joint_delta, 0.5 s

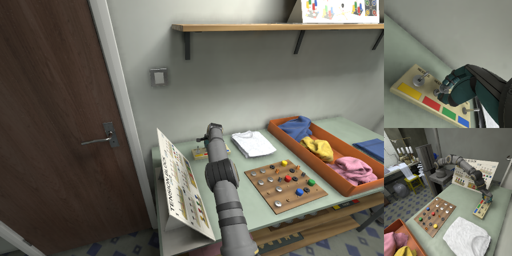R joints 5 63 -23 46 30 38 -14, 701 -145 865, 0 0 -100, 98 -21 0, 21, tips 13 23 104, 20 57 105, 5 57 105. Torso joints 491. Base. Camera 26 135 1483, 80 -22 -56, -27 -96 0

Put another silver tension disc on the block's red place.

R502519510507504473493485t501510497i499495499m500496498
